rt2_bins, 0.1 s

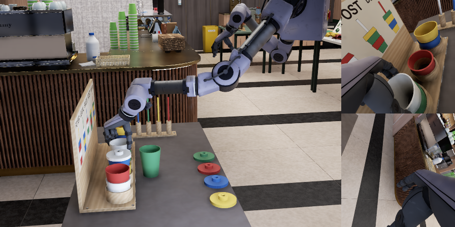R 420 -300 335, -12 -29 -95, 99 -8 -10, 96, tips 15 -12 123, 26 105 124, 5 106 125, -16 106 122, -40 102 103. L 566 543 115, 0 0 -100, -98 18 0, 71, tips 15 -3 124, 24 -89 125, 5 -89 125, -12 -43 56, -28 -40 51. Base. Camera -201 1726 670, 40 -86 -30, -91 -42 -2

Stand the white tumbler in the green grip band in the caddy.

0 128 128 128 128 128 128 0 128 128 128 128 128 128 128 128 128 128 128 128 128 128 128 128 128 127 128 128 128 62 128 128 128 128 128 128 128 128 128 128 128 128 128 128 128 128 128 128
